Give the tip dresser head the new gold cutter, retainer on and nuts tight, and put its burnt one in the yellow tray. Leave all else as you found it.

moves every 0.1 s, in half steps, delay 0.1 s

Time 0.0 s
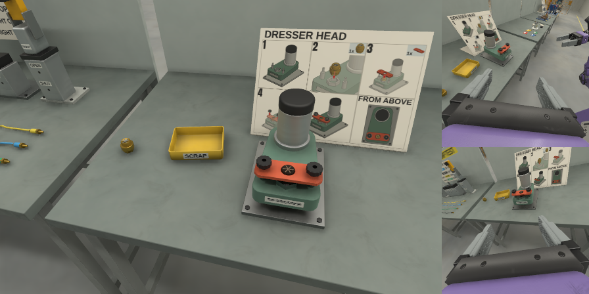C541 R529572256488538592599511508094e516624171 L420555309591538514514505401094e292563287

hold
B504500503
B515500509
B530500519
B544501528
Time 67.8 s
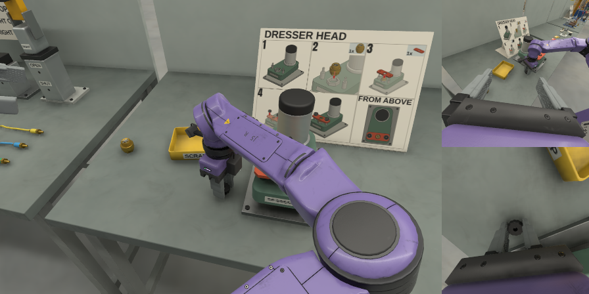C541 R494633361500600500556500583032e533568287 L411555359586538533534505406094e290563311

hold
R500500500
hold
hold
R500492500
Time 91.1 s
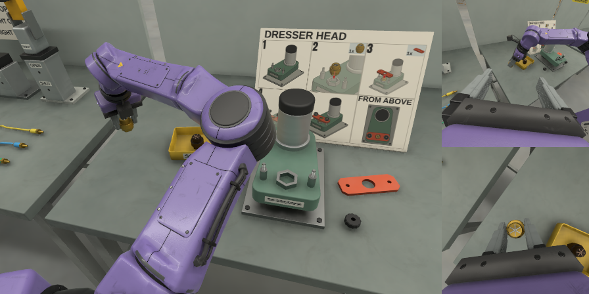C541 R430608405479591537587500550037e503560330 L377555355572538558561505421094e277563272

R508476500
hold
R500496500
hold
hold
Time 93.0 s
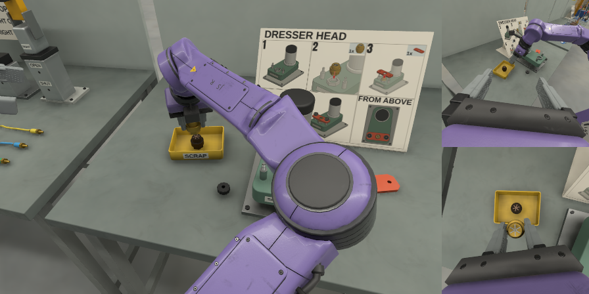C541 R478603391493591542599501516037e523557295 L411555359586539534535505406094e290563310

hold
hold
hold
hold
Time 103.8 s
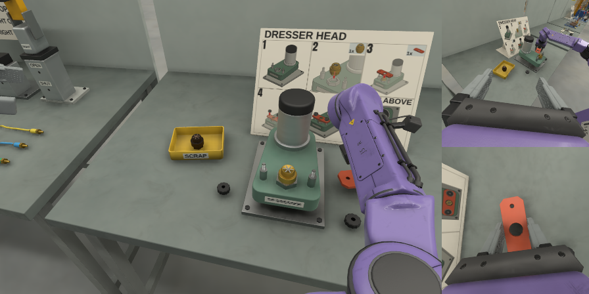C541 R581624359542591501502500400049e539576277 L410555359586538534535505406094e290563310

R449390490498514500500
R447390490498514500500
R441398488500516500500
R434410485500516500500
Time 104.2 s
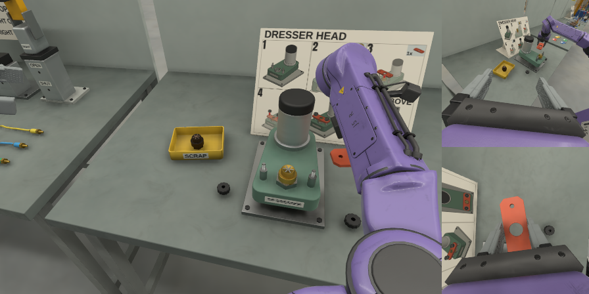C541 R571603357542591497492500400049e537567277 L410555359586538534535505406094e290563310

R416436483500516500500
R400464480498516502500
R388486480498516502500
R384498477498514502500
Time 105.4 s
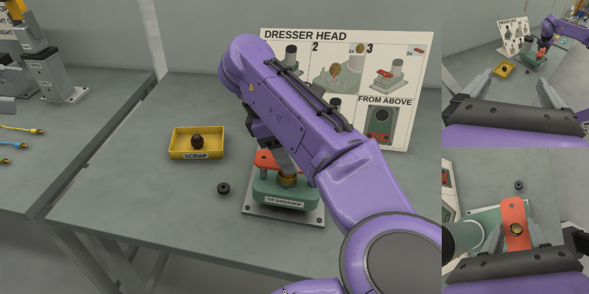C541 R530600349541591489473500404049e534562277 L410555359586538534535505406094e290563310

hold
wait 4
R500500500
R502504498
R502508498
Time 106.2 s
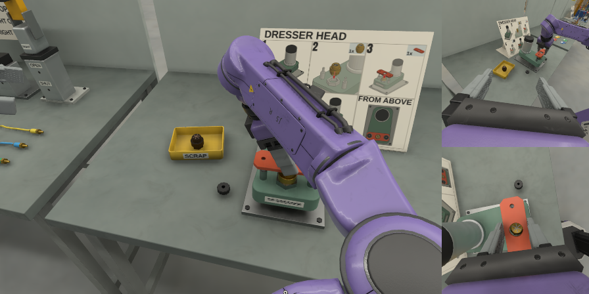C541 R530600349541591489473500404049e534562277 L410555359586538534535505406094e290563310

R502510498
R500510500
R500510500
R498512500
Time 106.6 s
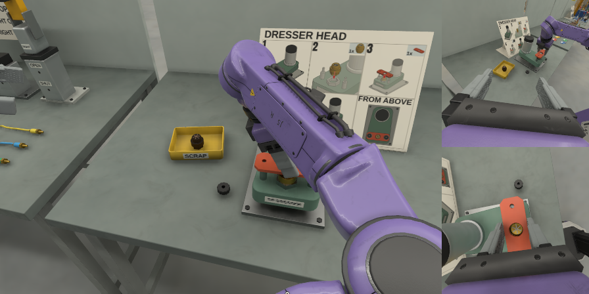C541 R531602349541591489473500404049e535563277 L410555359586538534535505406094e290563310

R500512500
R500512500
R500510500
R500510500
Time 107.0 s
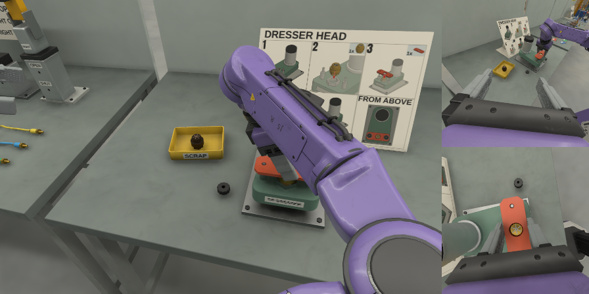C541 R531604349541591489473500404049e535564277 L410555359586538534535505406094e290563310

R498510500
R500508500
hold
hold
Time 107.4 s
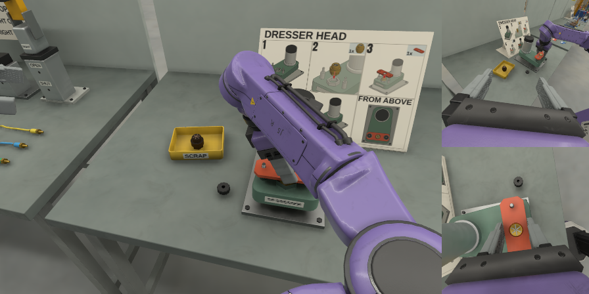C541 R531606349541591489473500404049e536565277 L410555359586538534535505406094e290563310

hold
R500502500498500500514
hold
hold
hold
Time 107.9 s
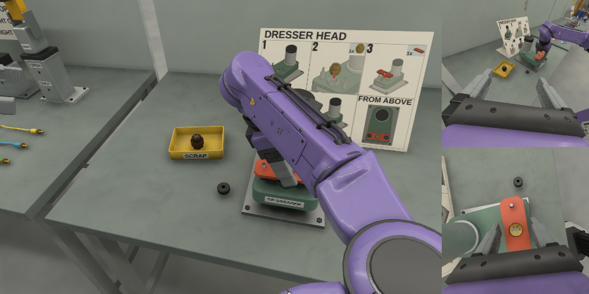C541 R531606349541591488473499404063e536565277 L410555359586538534535505406094e290563310

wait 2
R500492500
R500482500
R498466500500496500500
R492458500497490504500
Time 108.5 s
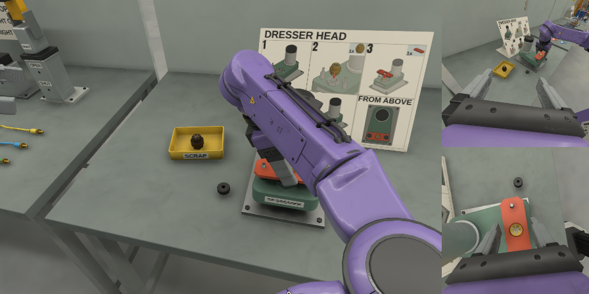C541 R531605349541590488473499404063e535564277 L410555359586538534535505406094e290563310

R478460506488470508500
R463468511481448515481
R447480518471424521500e479470514
R437488522469408524500
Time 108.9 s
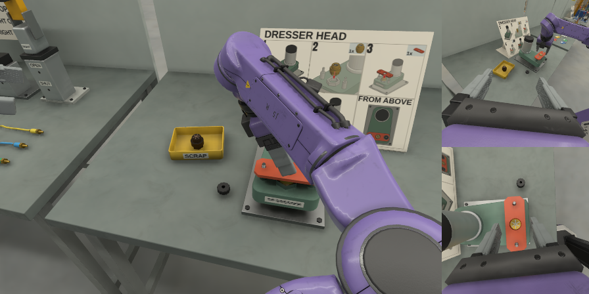C541 R526598350538592490496491401044e532559278 L410555359586538534535505406094e290563310

R430494523468398526500
R426494522470394527500
R428498523472392527500
R430502523477390526500
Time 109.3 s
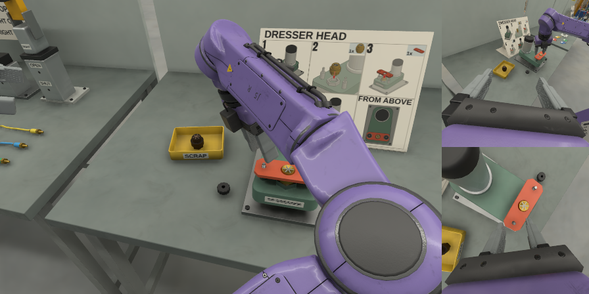C541 R515596354530595492550477417044e529556282 L410555359586538534535505406094e290563310

R437514520479390524500
R444526517481390523500
R457544512485390524500
R467556510487390524500
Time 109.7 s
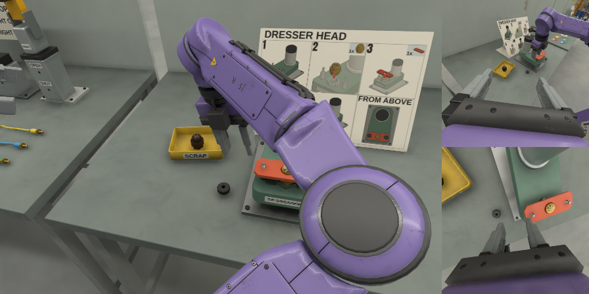C541 R503598358520598494594479473044e527555285 L410555359586538534535505406094e290563310

R476566508491390523500
R476568508494390519500
R478568508497394518500
R478566506499402516500
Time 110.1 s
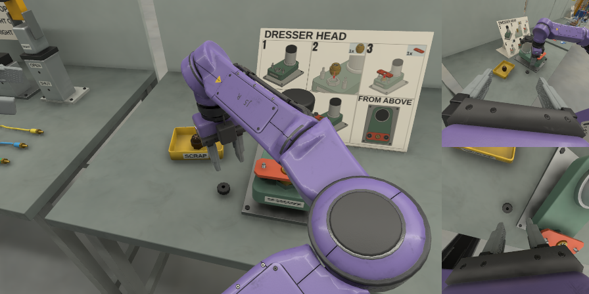C541 R497611360508600498587494549044e531563286 L410555359586538534535505406094e290563310

R485560505499424514500
R489552502500450510500
R494540501501474504500
R498526500
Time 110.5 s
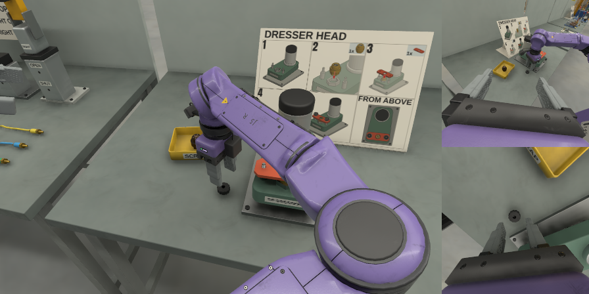C541 R494621361500600499557500582044e533567286 L410555359586538534535505406094e290563310

R500512500
R500504500
hold
hold
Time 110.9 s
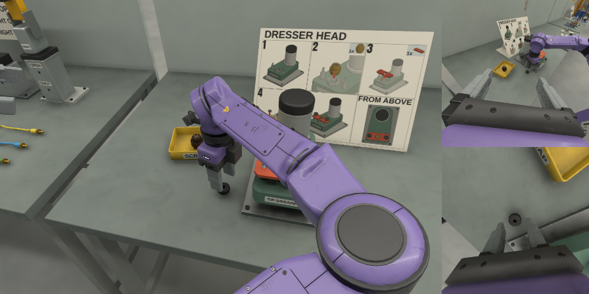C541 R494624361501600500555500584044e533568286 L410555359586538534535505406094e290563310

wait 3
R500508500
R500518500
R500532500e502504502
R500542500e500500502
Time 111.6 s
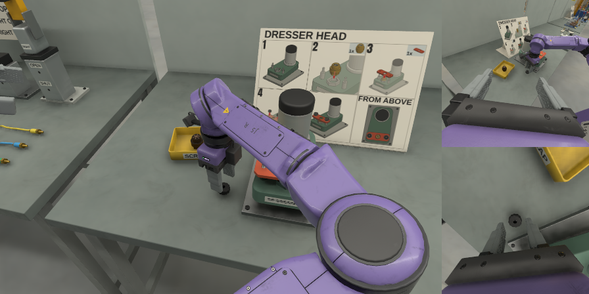C541 R494625361501600500555500584044e533568286 L410555359586538534535505406094e290563310

R498538500e500500502
R498530500e497498504
R500516500500500502500
R500506500
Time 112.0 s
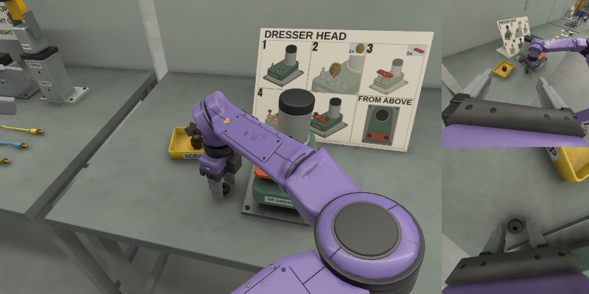C541 R494633361501600500555500584044e533568287 L410555359586538534535505406094e290563310

hold
hold
R500500500500500500482
hold
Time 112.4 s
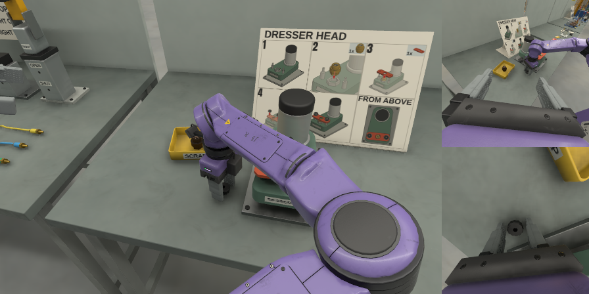C541 R494633361500600500555500584044e533568287 L410555359586538534535505406094e290563310

hold
hold
R500500500500500500494
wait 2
R500490500
R502478498500496500500
R509450496500482500500
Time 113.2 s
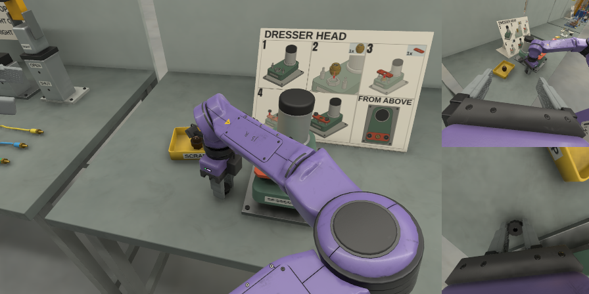C541 R494632361500600500555500584031e533568287 L410555359586538534535505406094e290563310

R520426494500464500500
R533400490500440500500
R542388486500420500500
R548380483500408500500
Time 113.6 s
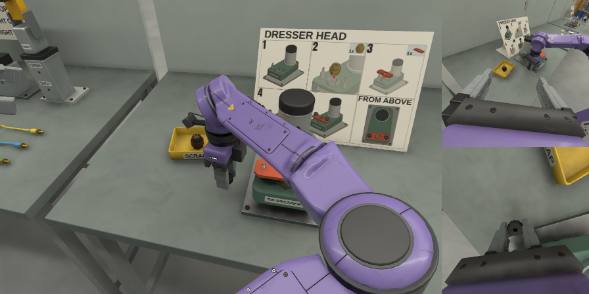C541 R497621360500600500537500593031e533565284 L410555359586538534535505406094e290563310

R553382482500404498500
R561402479498404498500e498476471
R568432477498410498500e503490472
R563476478498428500500e513510476
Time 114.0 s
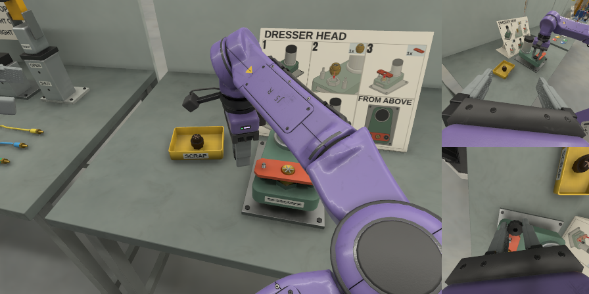C541 R508598356500600501472499596031e533559276 L410555359586538534535505406094e290563310

R553508482498448500500e516522479
R533524488498472500500e514524489
R515524495
hold
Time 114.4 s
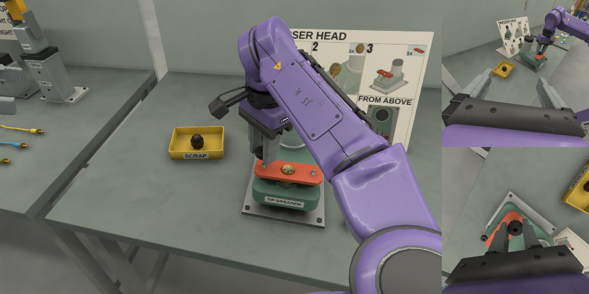C541 R517599353499600500445500583031e536562273 L410555359586538534535505406094e290563310

R500506500
hold
hold
R500500500500498500500
hold
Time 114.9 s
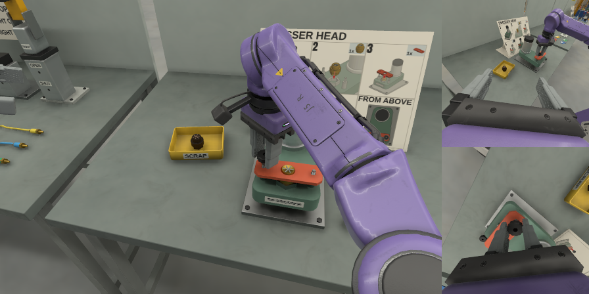C541 R517600353500600500445500583031e536563273 L410555359586538534535505406094e290563310

hold
hold
R500500500
R500504500
R500506500
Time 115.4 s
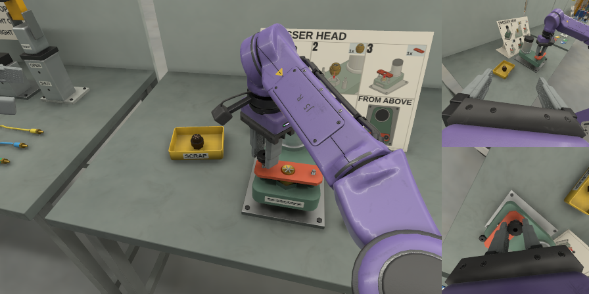C541 R517600353500600500444500583031e536563273 L410555359586538534535505406094e290563310

R500510500
R500512500
R498512500500502500500
R500510500
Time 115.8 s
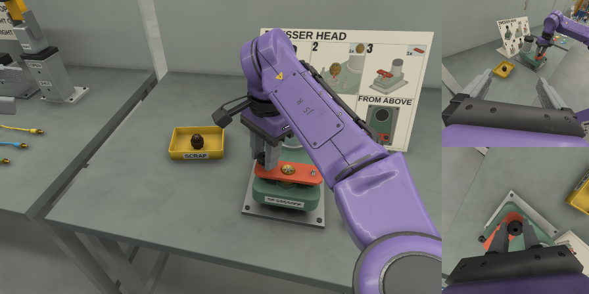C541 R517602353500600500444500583031e536564273 L410555359586538534535505406094e290563310

R500508500
hold
hold
R502502502502550500500
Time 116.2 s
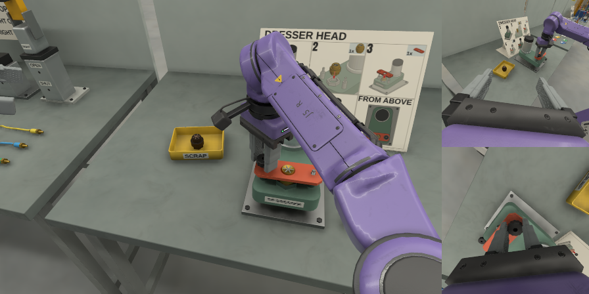C541 R517603353500600500445500583031e536564273 L410555359586538534535505406094e290563310

R502502502502600498500
R502502502500634500500
R502502502502640500500
R502502500502642500500
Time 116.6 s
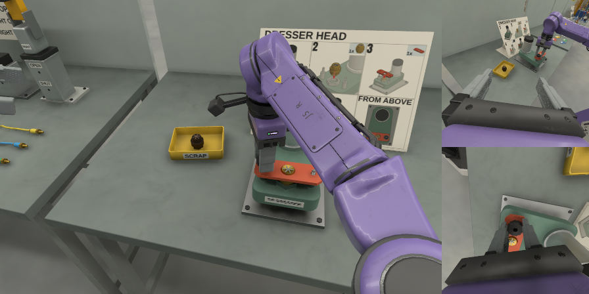C541 R517603353500600500512500599031e537565273 L410555359586538534535505406094e290563310

R502502500502644500500
R502502500500644500500
R502502500500642500500
R502502500500642500500
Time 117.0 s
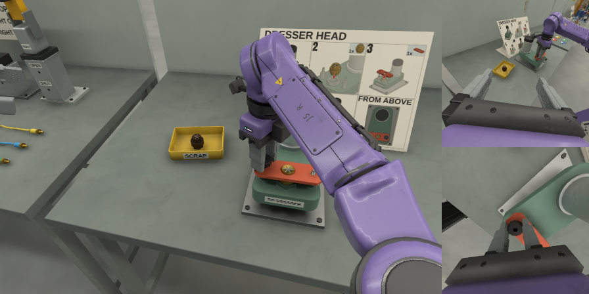C541 R517603353500600500579500561031e537567274 L410555359586538534535505406094e290563310

R500502500500642498500
R500502500500642498500
R500502500500642500500
R500502500500642500500
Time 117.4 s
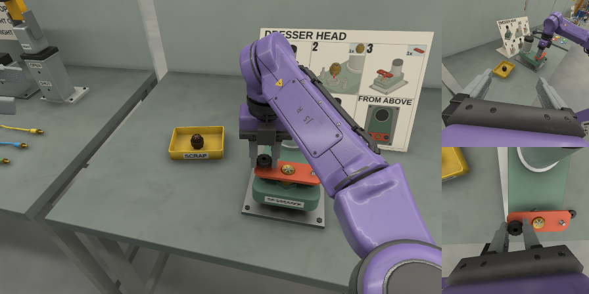C541 R517603353500600500597500476031e538569274 L410555359586538534535505406094e290563310

R500502500500642500500
R500502500500642500500e500500500
R500502500500642500500
R500502500500642500500
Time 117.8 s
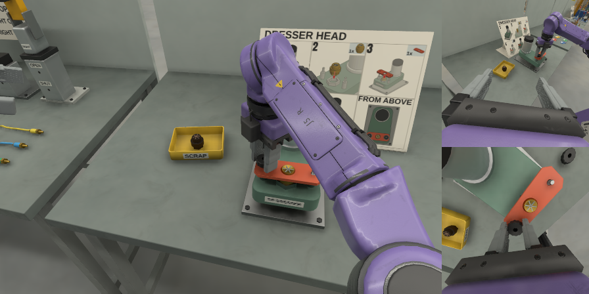C541 R517603353500600500531500405031e538570275 L410555359586538534535505406094e290563310

R500502500500642500500e500500500
R500502502500642500500
R500502502500642500500
R500502502500642500500e500500500
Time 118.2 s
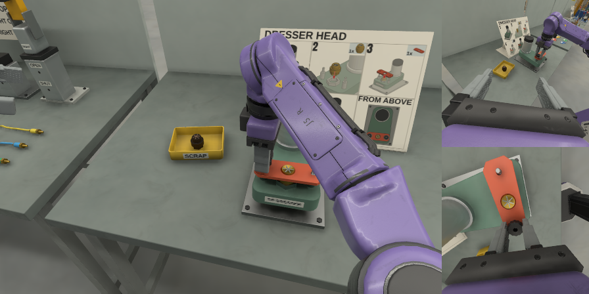C541 R517603353500600500455500411031e538570275 L410555359586538534535505406094e290563310

R500502502500642500500
R500502502500642500500
R500502502500634500500
R500502502500592500500
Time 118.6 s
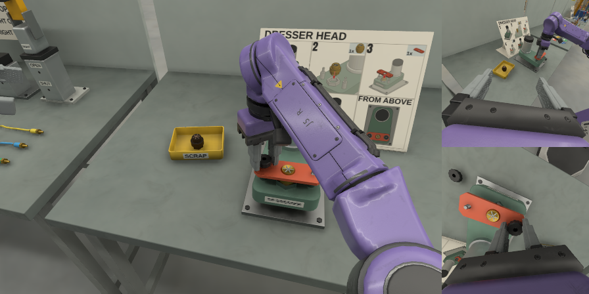C541 R517603353500600500402500479031e538570275 L410555359586538534535505406094e290563310

R500502502500544500500
hold
hold
hold
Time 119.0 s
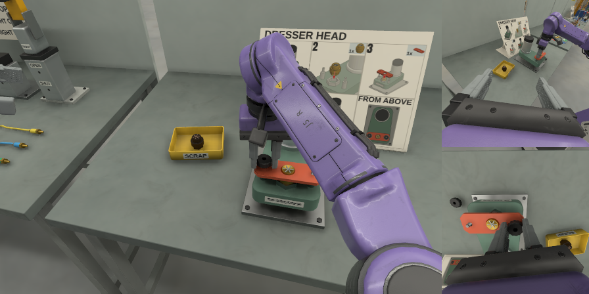C541 R517603353500600500400500510031e538571275 L410555359586538534535505406094e290563310

R500500502500500500500
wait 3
R500502502500448500514
R500502502500398500510e497486495
R500502502500364500500
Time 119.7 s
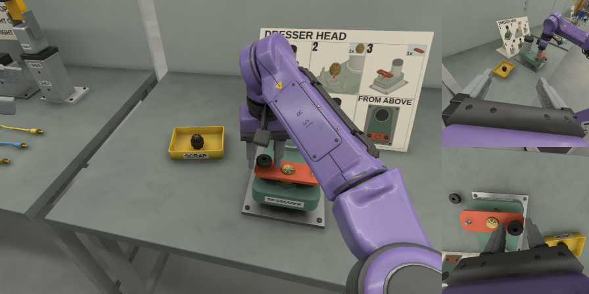C541 R517604353500600500402500482041e538571275 L410555359586538534535505406094e290563310

R500498500500360500500
R500498498500358500500
R500500498500358500500
R500500500500358500500
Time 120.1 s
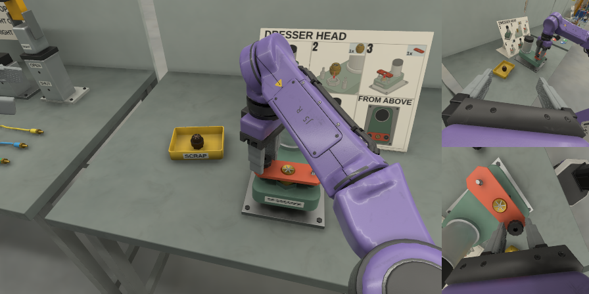C541 R517604353500600500443500418041e538569275 L410555359586538534535505406094e290563310

R500500500500358500500
R500498500500358500500
R500498500500358498500
R500500500500358500500
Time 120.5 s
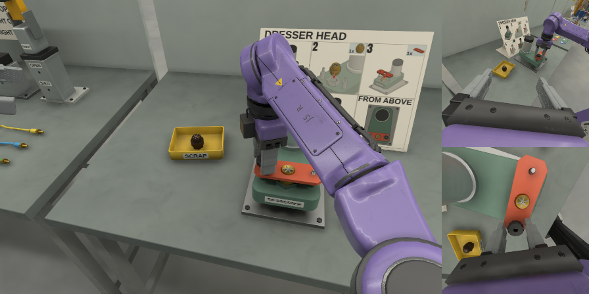C541 R517604353500600500528500404041e537567274 L410555359586538534535505406094e290563310

R500500500500358500500
R500500500500358500500
R500498500500358500500
R500500500500358500500
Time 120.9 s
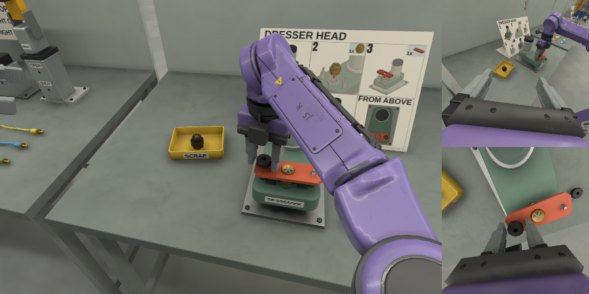C541 R517604353500600500593500463041e537566273 L410555359586538534535505406094e290563310

R500498500500358500500
R500500500500358500500
R500500500500358500500e502504500
R500500500500358500500
